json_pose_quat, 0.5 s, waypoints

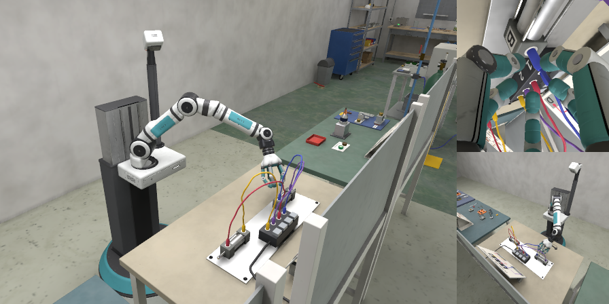R 726 282 120, 55 -30 -78, 66 -42 63, 37, tips 0 -26 147, 25 -8 147, 16 21 147, -16 21 147, -25 -8 147. Base. Camera 1399 -951 1009, -55 69 -46, 77 64 3
{"arm": {"position": [0.726, 0.282, 0.120], "rotation": [0.281, 0.823, 0.461, 0.178], "gripper": 0.037, "thumb": [0.000, -0.026, 0.147], "index": [0.025, -0.008, 0.147], "middle": [0.016, 0.021, 0.147], "ring": [-0.016, 0.021, 0.147], "little": [-0.025, -0.008, 0.147]}, "base": [0.000, 0.000, 0.000]}

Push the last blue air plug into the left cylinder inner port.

{"arm": {"position": [0.707, 0.293, 0.130], "rotation": [0.283, 0.823, 0.460, 0.177], "gripper": 0.036, "thumb": [0.000, -0.027, 0.147]}, "base": [0.000, -0.001, 0.000]}
